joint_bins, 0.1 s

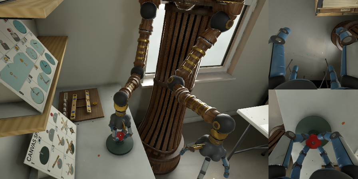R joints -14 19 -3 84 1 -102 104, 655 -74 86, 0 0 -100, 5 -100 0, 46, tips 0 -33 178, 33 0 178, 0 33 178, -33 0 179. L joints -38 35 80 98 -35 -102 41, 604 407 138, 0 0 -100, 0 -100 0, 195, tips 0 110 179, 110 0 179, 0 -110 179, -110 0 179. Torso joints 555. Base. Camera 1212 302 869, -74 -40 -55, -51 85 7

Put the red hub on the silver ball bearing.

128 128 128 127 128 129 128 41 128 128 128 128 128 128 128 128 128 128 128 128 128 128 128 128 128 128 128 255 128 128 128 128 128 128 128 128 128 128 128 128 128 128 128 128
